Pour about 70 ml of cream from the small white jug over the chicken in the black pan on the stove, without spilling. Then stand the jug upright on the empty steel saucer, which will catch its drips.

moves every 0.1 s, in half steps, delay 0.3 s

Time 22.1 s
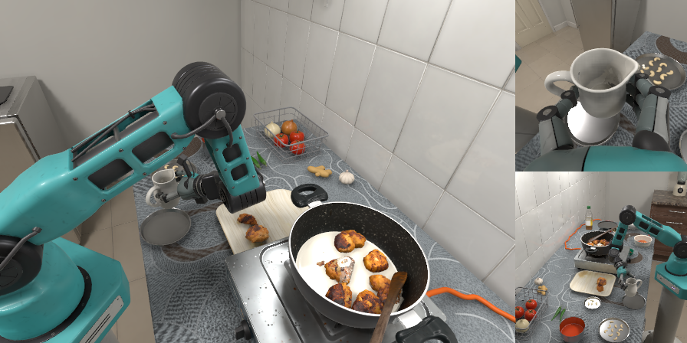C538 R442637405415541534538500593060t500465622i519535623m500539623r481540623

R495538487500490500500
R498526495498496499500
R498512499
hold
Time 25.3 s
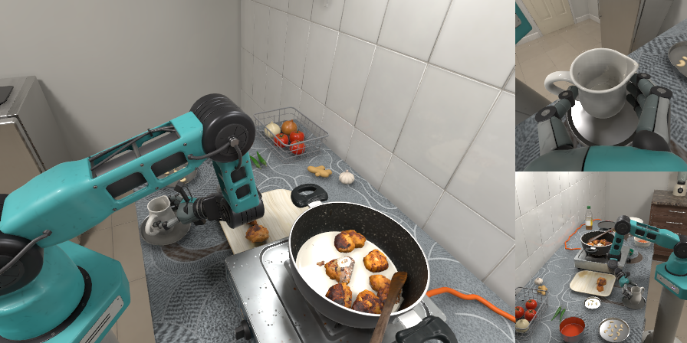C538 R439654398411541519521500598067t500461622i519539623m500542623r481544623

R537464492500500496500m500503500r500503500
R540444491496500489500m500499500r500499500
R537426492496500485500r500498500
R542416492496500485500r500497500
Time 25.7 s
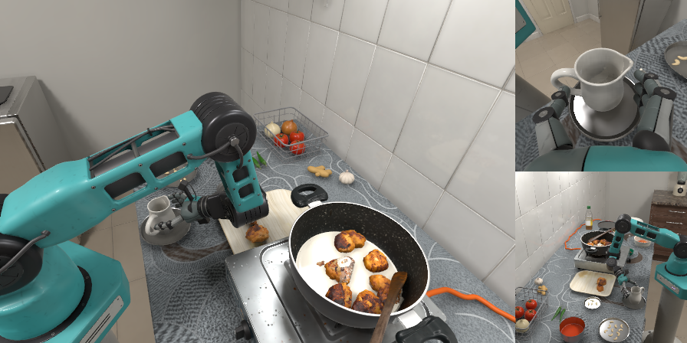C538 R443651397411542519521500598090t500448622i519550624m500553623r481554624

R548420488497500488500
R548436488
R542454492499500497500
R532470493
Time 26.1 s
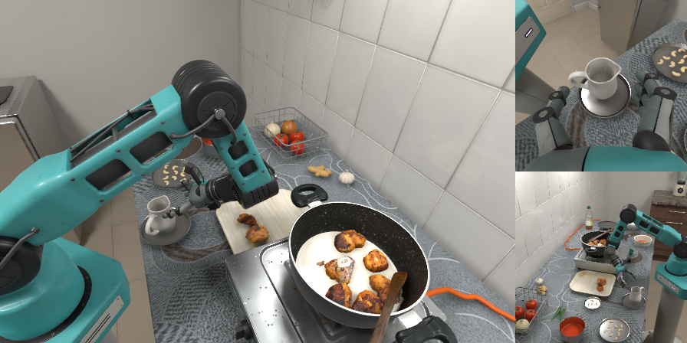C538 R452636395416551518521500598089t500448622i519551624m500552623r481552624

R521482494
R512492497500500500500
hold
hold
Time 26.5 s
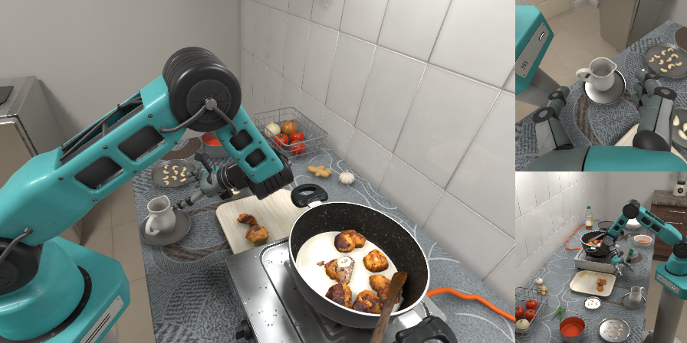C538 R460627393417553518521500598090t500447622i519551624m500552623r481551624

hold
hold
hold
hold
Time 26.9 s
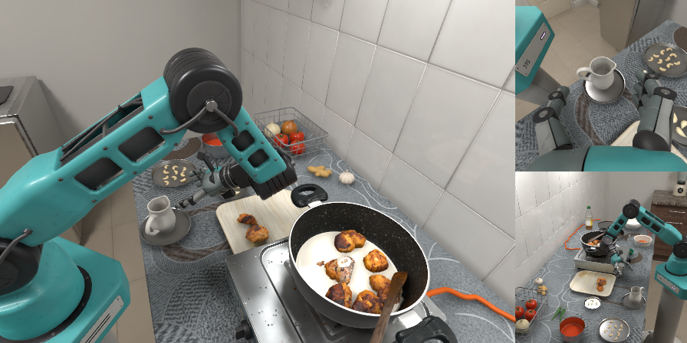C538 R461626393417553518521500598090t500447622i519551624m500552623r481551624

hold
hold
hold
hold
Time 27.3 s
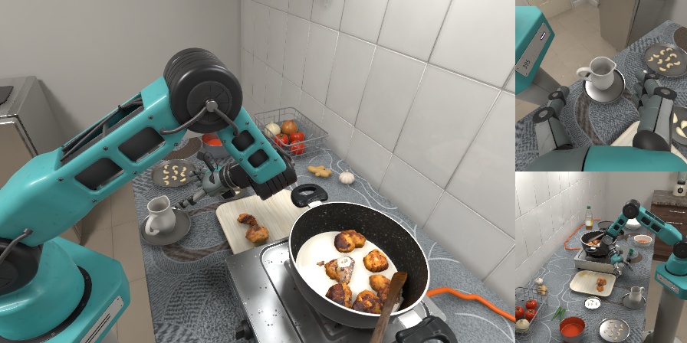C538 R461627393417553518521500598090t500447622i519551624m500552623r481551624

hold
hold
hold
hold
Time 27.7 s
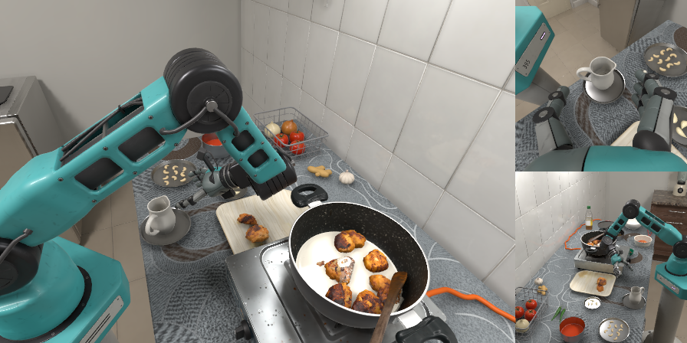C538 R461627393417553518521500598090t500447622i519551624m500552623r481551624

hold
hold
hold
hold
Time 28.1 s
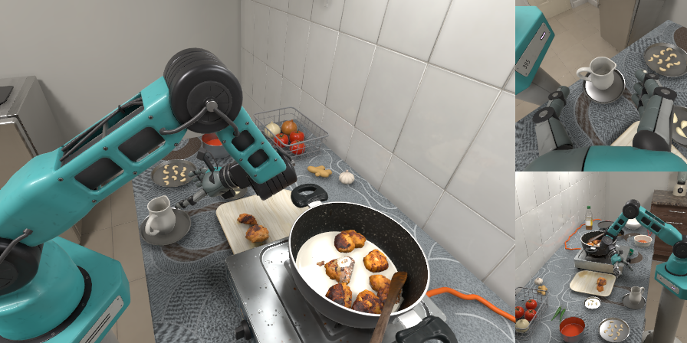C538 R461627393417553518521500598090t500447622i519551624m500552623r481551624

done
